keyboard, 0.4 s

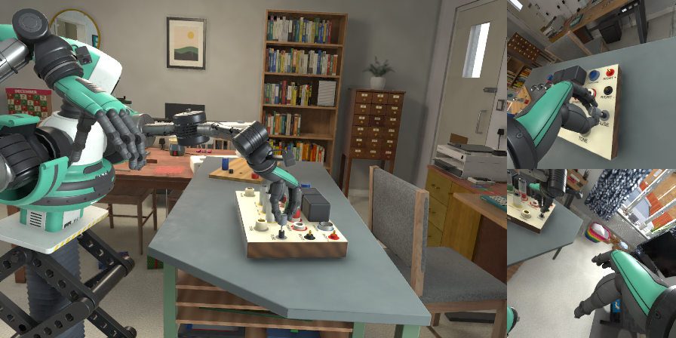R -241 147 619, 1 100 0, 99 -1 -15, 96, tips 15 -12 123, 21 106 124, 4 106 125, -13 107 122, -28 104 102. L 87 327 860, -1 100 -1, -75 -1 -66, 14, tips 15 -33 124, 23 -62 125, 6 -62 125, -10 -43 56, -22 -42 51. Base. Camera 433, 1 24 97, 100 -5 0

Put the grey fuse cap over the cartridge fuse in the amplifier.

L> f4 x13
